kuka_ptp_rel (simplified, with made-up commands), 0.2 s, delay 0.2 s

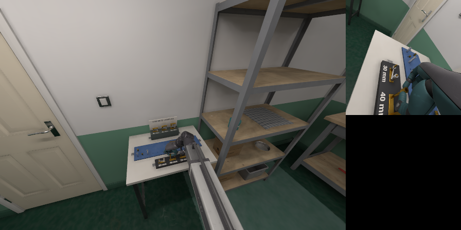R joints -14 88 87 35 -74 -72, 606 249 64, 1 0 -100, 17 99 0, 0, tips 18 36 104, 19 58 104, 6 33 76, -8 29 69, -17 31 61. Torso joints 581. Base. Camera 43 180 783, 84 8 -53, 9 -100 0

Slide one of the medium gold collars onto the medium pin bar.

PTP_REL {A1 -0.01, A2 -0.11, A3 -0.4, A4 0.02, A5 0.09, A6 -0.06}
SET_middle({middle_x 0.0, middle_y 0.0, middle_z 1.2})
SET_ring({ring_x 0.0, ring_y 0.0, ring_z 1.0})
